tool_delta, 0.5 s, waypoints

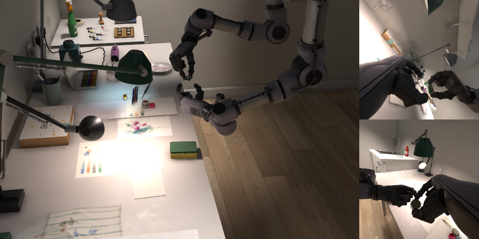R 19 674 1430, 16 86 -49, -75 -22 -63, 12, tips 14 27 124, 22 64 125, 5 45 63, -12 42 56, -28 39 51. L 25 700 1383, -11 -20 97, 99 -5 10, 27, tips 15 -17 124, 23 -75 126, 5 -44 75, -11 -40 66, -27 -37 60. Base. Camera 870, -1 52 85, 100 1 0

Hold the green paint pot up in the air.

R499499499500500500488t503514496i499486496m500500500r500499500l500500500 L500502537500499500501t500500500i500499500m500500500r500500499l500500500 B500500500
